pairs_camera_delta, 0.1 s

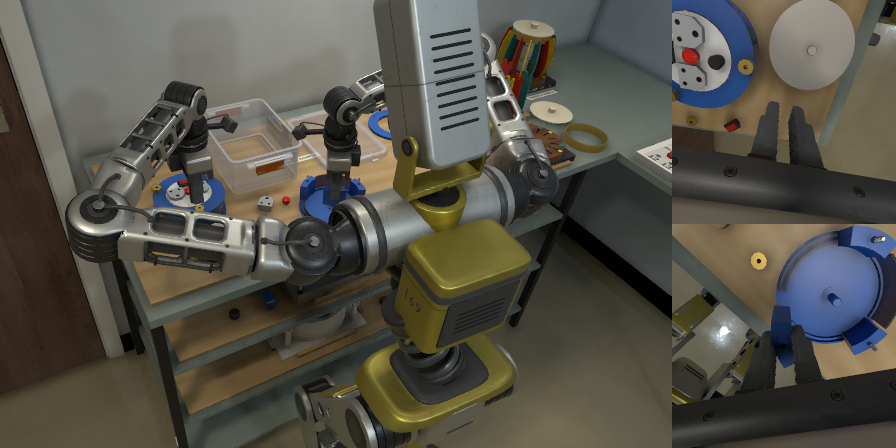R -2 -73 1234, -7 74 66, -1 -67 74, 17. L -276 -58 1122, -7 74 67, 45 62 -64, 12. Base. Camera 1705, 7 -74 -66

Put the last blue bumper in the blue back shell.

R: position x=+0 y=+5 z=+4 rotation rx=-0.3 ry=+0.2 rz=-0.2 grip=-17 | L: position x=+0 y=+0 z=+0
